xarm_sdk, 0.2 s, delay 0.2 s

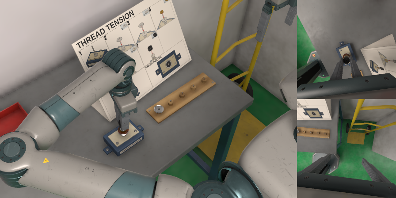R 439 -381 241, 0 0 -100, 0 -100 0, 128. L 503 182 103, 0 0 -100, 98 -18 0, 25. Base. Camera -94 526 1097, 49 -37 -79, -59 -81 1
right.set_servo_cartesian([438.9, -380.5, 240.6, -180.0, 0.1, -0.1])
right.set_gripper_position(850)
left.set_servo_cartesian([502.6, 182.0, 103.4, 179.9, -0.1, 79.8])
left.set_gripper_position(166)
base.move(0.0, 0.0, 0.0)

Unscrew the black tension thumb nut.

right.set_servo_cartesian([438.9, -380.5, 240.6, -180.1, 0.0, -0.1])
left.set_servo_cartesian([502.2, 182.6, 102.9, 180.0, -0.1, 79.7])
left.set_gripper_position(239)
base.move(0.1, 0.0, 0.0)
